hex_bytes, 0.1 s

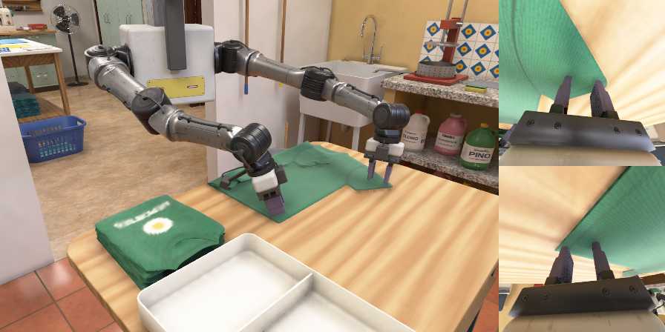R 72 456 768, 37 93 0, 0 0 100, 34. L 379 457 938, -8 98 -15, 87 0 -49, 34. Base. Camera 482, 1 42 91, 100 -1 0

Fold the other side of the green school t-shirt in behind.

804802804800800800A318027FF806800800800A48800800800
